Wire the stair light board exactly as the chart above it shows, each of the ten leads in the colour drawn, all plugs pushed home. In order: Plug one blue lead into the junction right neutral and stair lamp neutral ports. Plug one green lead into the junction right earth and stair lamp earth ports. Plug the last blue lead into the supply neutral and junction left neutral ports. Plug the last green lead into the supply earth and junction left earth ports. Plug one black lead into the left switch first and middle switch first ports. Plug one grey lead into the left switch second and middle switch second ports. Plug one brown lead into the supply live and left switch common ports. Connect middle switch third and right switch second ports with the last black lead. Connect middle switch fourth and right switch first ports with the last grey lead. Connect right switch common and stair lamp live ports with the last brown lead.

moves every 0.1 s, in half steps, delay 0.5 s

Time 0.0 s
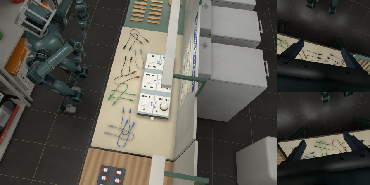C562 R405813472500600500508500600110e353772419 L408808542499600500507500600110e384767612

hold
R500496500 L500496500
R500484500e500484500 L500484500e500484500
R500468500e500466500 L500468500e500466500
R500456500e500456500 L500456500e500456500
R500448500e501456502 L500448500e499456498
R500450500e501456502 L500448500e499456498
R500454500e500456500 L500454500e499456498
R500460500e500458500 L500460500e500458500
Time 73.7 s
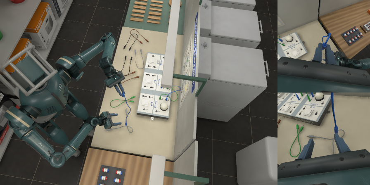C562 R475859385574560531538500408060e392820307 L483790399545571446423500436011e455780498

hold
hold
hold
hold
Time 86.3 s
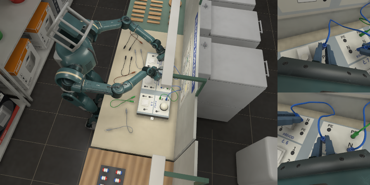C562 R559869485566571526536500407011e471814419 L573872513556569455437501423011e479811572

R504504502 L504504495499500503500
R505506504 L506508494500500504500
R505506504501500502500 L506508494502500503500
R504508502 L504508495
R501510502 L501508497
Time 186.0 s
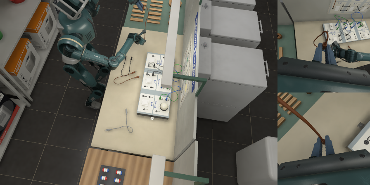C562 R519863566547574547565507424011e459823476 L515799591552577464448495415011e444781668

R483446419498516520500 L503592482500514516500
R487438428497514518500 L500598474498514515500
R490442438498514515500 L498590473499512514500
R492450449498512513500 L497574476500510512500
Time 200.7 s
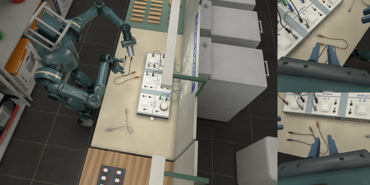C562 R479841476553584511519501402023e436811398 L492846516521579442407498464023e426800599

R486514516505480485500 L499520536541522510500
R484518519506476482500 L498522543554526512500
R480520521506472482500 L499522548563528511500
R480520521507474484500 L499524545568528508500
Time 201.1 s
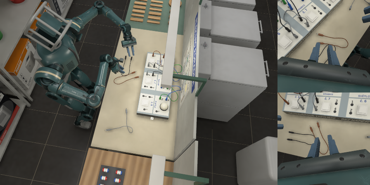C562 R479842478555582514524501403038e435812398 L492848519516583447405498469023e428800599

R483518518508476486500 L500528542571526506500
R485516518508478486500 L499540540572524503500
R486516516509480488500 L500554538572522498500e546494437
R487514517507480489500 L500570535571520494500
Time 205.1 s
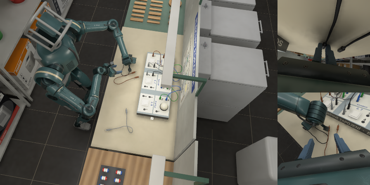C562 R470852488561560551564500423060e426824386 L491889544512571569402500518011e454809561

L494446494485492502500
L489430490474484504500
L487418482463478504500
R501500502 L484408477450470503500
R500500504 L480404475441464499500
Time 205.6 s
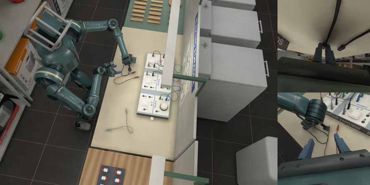C562 R470852488561560551564500423060e426824386 L491885544512572568401500517011e454807563

R502502508 L477402474439462495500
R502504511500498500500 L476400472439462493500
R502506515 L476396472441460487500
R503508520500498500500 L477394474442458482500
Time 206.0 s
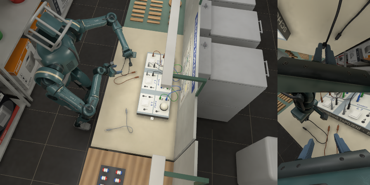C562 R470852488561560551564500423060e426824386 L489871541503585552400501504011e449798575

R502510527500496500500 L478394476445458480500
R503512531500496500500 L480392475449458477500
R504514533500496500500 L481394477454460474500e431488545
R505512535500496500500 L483400480461462475500e441486534
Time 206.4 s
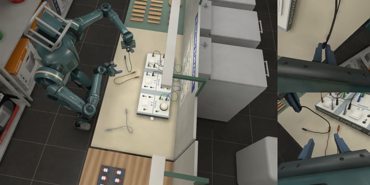C562 R470852491561560552565500424060e426825388 L483847534500600503404501471011e437793591

R505510532500496500500 L485410483469464477500
R505510527500496500500 L489422486477468481500
R505510523 L491432489483474484500
R503508520500498500500 L492440491487476487500
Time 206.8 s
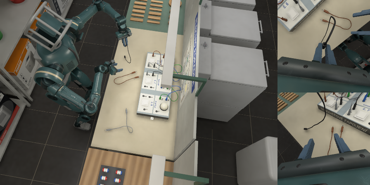C562 R471855496559560553567500426060e428827393 L479826529519594472417501445011e421791603

R502506518 L493446493490478487500
R502506515500498500500 L495448491493480488500
R501506513 L496452493493482488500
R502504511502498499500e505496509 L495462496494484490500
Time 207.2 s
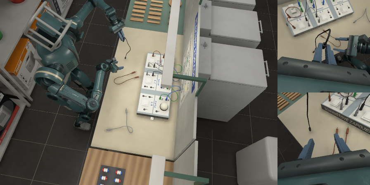C562 R472857503558561555569500428060e430828399 L476806526545581462435500424011e415789606

R501502509e504496507 L496472498496488493500
R501502506 L498482497498494497500
L499490498499498498500
L500498500
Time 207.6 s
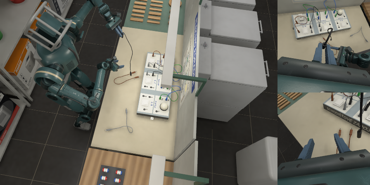C562 R472859507557561556570500428060e430829402 L475795524558574465448500414011e416786605

hold
hold
hold
hold
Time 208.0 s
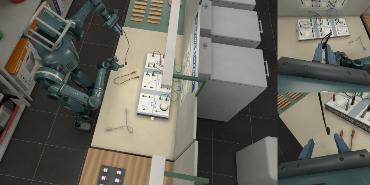C562 R473859508557560556570500429060e431828402 L475790523563571467453500412011e417785604

hold
hold
hold
hold
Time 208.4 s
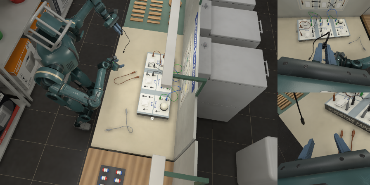C562 R473859508557560556570500429060e431828402 L475790523562571467453500412011e417785604

hold
hold
hold
hold
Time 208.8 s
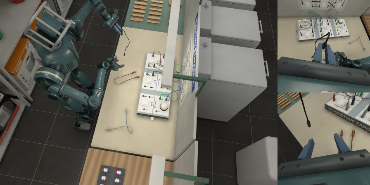C562 R473859508557560556570500429060e431828402 L475790524562571467453500412011e417785604

hold
hold
hold
hold
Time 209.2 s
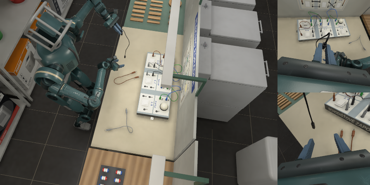C562 R473859508557560556570500429060e431828402 L475790524562571467453500412011e417785604

hold
hold
hold
hold
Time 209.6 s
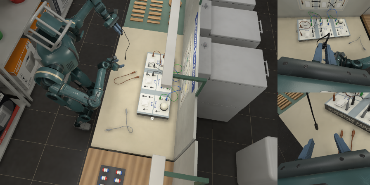C562 R473859508557560556570500429060e431828402 L475790524562571467453500412011e417785604

hold
hold
hold
hold
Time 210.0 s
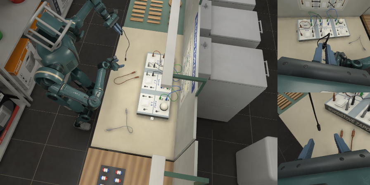C562 R473859508557560556570500429060e431828402 L475790524562571467453500412011e417785604

hold
hold
hold
hold
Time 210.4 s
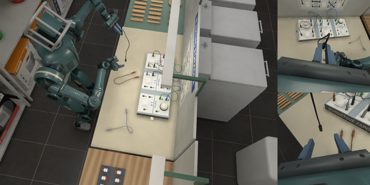C562 R473859508557560556570500429060e431828402 L475790524562571467453500412011e417785604

hold
hold
hold
hold
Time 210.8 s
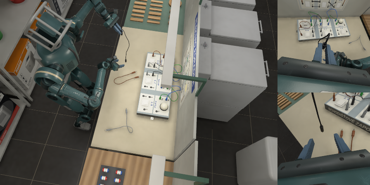C562 R473859508557560556570500429060e431828402 L475790524562571467453500412011e417785604

hold
hold
hold
hold
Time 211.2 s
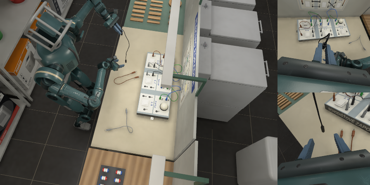C562 R473859508557560556570500429060e431828402 L475790524562571467453500412011e417785604

hold
hold
hold
hold
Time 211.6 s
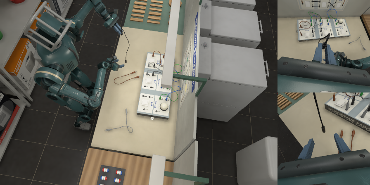C562 R473859508557560556570500429060e431828402 L475790524562571467453500412011e417785604

hold
hold
R505506504497500502500
R513514511493500507500
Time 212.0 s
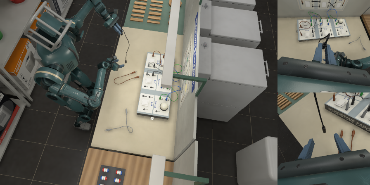C562 R473859508557560556570500429060e431828402 L475790524562571467453500412011e417785604

R522524517489500509500
R526530519488500512500
R522526517489500509500
R516518511493500507500
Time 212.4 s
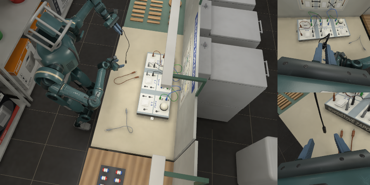C562 R473859508557560556570500429060e431828403 L475790523562571467453500412011e417785604

R508510505496500505500
hold
hold
R505500504499502498480
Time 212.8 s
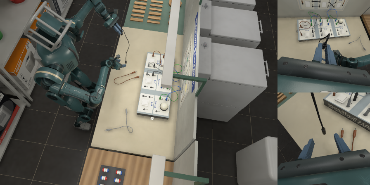C562 R477864512552568551570500429060e434826411 L475790524562571467453500412011e417785604

R510500508
R513502513
R517500516
R515500512
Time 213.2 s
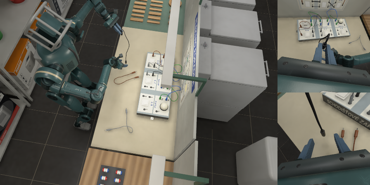C562 R479866513550571550570500429060e435825412 L475790523562571467453500412011e417785604

R510500508502502499460
R505500504
R501502502500500500500
hold
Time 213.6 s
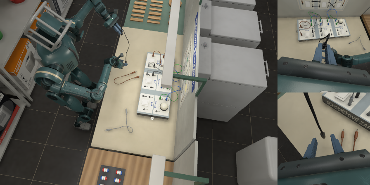C562 R481866515551571549570499428040e435825416 L475790524562571467453500412011e417785604

R500500500
hold
R501500497 L501500502
R496496486499502503500 L502508503499500503500
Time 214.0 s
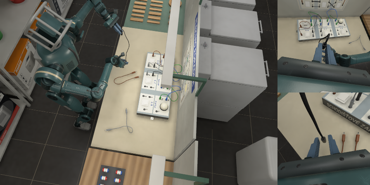C562 R483866517551570549569500428017e435825417 L475790524562571467453500412011e417785604

R490492469499504506500 L506516506499502506500
R484488444499508510500 L509528511502508511500
R478484422499510514500e494484429 L514540515502510515500
R472476400501512521500 L519554519502512518500
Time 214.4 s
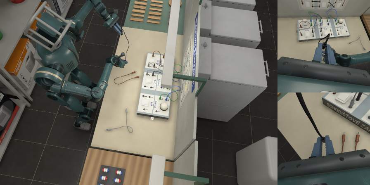C562 R483867516551571549569500428011e435825417 L475790524562571467453500412011e417785604

R467472389502514522500 L519562519503514520500
R470464389502516522500 L516572514501514521500
R473456395499518522500 L511584503501514521500e498510501
R478444406499518522500 L507596489500514519500
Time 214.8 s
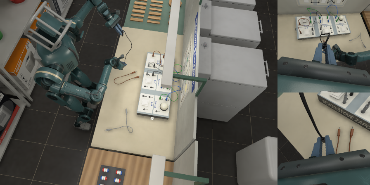C562 R479863502548575546565505424011e434823407 L477798526554577464448496414011e415787605

R483434414498518520500 L503604477499514517500
R488434427497516518500 L497604472499514517500
R491442442498514515500 L496590474499512514500
R494456459497510511500 L497564480499508510500
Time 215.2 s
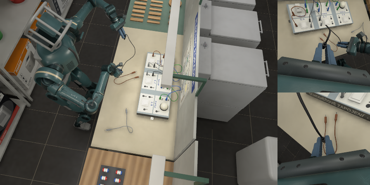C562 R472855479541582541553515417011e429818387 L480815528537584460441488420011e414790606

R495470473500506507500e492474484 L499542487499504506500
R498486485 L499520494501502502500
L499506498
hold
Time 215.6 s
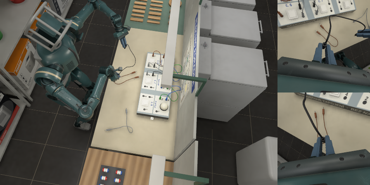C562 R470842465535587536541520411011e425810377 L479835523522587456435480427011e418794604

hold
hold
R509500495500502500500 L510500489
R519502489 L521502478
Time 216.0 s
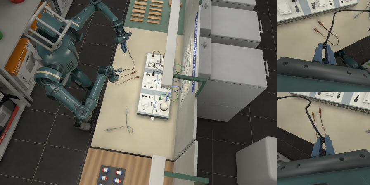C562 R469839462534587535539521411011e423806374 L479839521521587456434479428011e420795603

R533504477500504500500 L540506462502498499500
R544504468502504499500 L554508446503496498500
R558504460502506499500 L569510429506494499500e581494436
R568506454502506499500 L580510420505494497500e585494420
R571506452503506498500 L584510416505494497500e578498413
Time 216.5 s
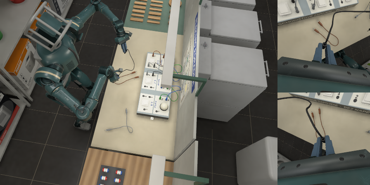C562 R471839461534587535538521410011e423806374 L481839519520587456434479428011e423795602

R570508453503508498500 L583512417505494497500e571500405
R566512455501508497500 L579514419503496493500e560500407
R563520461500504493500 L574524422502496492500
R559534473498502489500 L563536426500498488500
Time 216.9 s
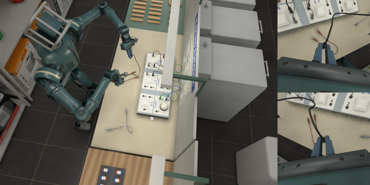C562 R485840451535587535535522409011e422807373 L498842503523589461437483424011e439795588

R552548482498502485500 L554548432500498484500
R544556492496502482500 L543558441496498479500
R537562496494500478500 L534564449493500476500
R531564500490500473500 L528564462489500474500
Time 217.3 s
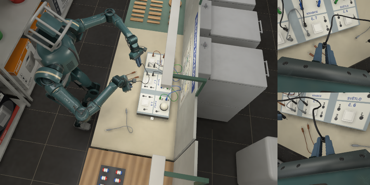C562 R497843443539586534532523408011e422808373 L513846488527589464439487422011e453795568

R525562503489500471500 L523562472488500472500
R520552506490500476500 L520554479489500474500
R519542507492500479500 L517544485490500480500
R519528507496500486500 L516530488494500487500
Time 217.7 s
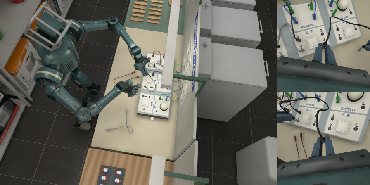C562 R509857440552580531534514407011e422814375 L523859473541583461437494422011e457802555

R517518508498500492500 L513518487496500493500
R515508505 L512508488498500497500
R509504504 L509504495
R506500501
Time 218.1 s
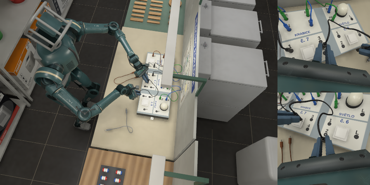C562 R513867442565572525535501406011e421822378 L527870469554571455437499422011e456811553

hold
L500500500
hold
R500500500
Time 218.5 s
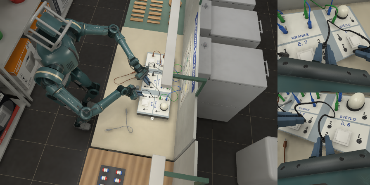C562 R516869443566571525535500406011e422823380 L529872467555570454437500423011e456814550

R503502501 L504502500
R507504503 L508504498
R509506504 L508506498
R509506504 L509508499
R509506504 L509506499502500499500
R508506502 L508506498
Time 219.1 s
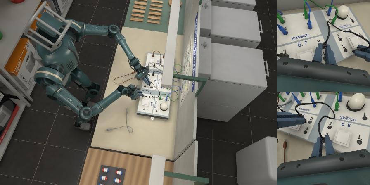C562 R516869443566571525535500406011e423823381 L530872467555570454437500422011e456814550

R508506502 L509506499
R508506502 L507506500
R504506502 L504506500
R501508502 L502510499
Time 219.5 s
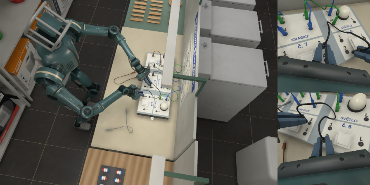C562 R518870444566571525535500406011e424824383 L532874466555570455437500423011e456814548

R500510500 L500510500
R500510500 L500510500
R500510500 L500510500
R500510500 L500512500
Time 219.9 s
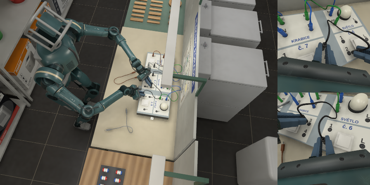C562 R520872444566571525535500406011e425824384 L533875466556570455437500423011e456815546

R500508500501500502500 L500510500
hold
R502502499500500500500 L502502499500500500500
R500502500 L500502500501500502500
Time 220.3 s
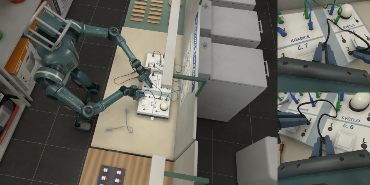C562 R520874444567570525535500406011e424825385 L533877466556570455437500423011e456816545

hold
hold
hold
hold
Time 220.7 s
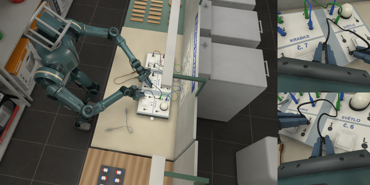C562 R520874444567570525535500406011e424825385 L533877466556569455437501423011e456816546

R500512500499500503500 L500512500
R499522498 L499522503501500502500
R499526498499500503500 L499528503502500503500
R496526498499500506500 L499528503505500504500
R496532498 L498532504
R496536498498500508500 L498538504506500506500
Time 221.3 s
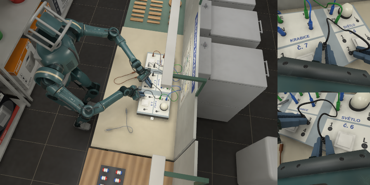C562 R520874444567570525535500406011e424826385 L533877466556569455437501423011e456816545

R495538496 L497540507
R495536496 L497542507505498509500
R495536496496500509500 L497540507
hold
